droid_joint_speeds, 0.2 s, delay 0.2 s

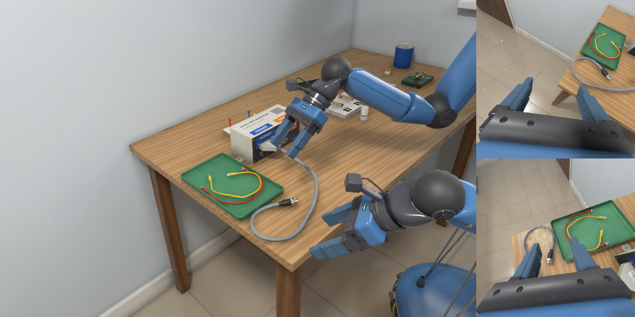R joints -11 20 102 18 -80 157, 642 -30 160, 56 43 -70, 61 -79 0, 56. L joints 15 1 121 25 -80 152, 561 250 136, 71 -23 -67, -31 -95 1, 84. Torso joints 627. Base. Camera 638 794 681, 12 -82 -56, -99 -11 -6

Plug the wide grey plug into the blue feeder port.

[0.01, 0.00, 0.03, 0.01, -0.03, 0.02, 0.40, 0.00, 0.00, 0.00, 0.00, 0.00, 0.00, 0.10, 0.000, 0.000, 0.000, 0.00]
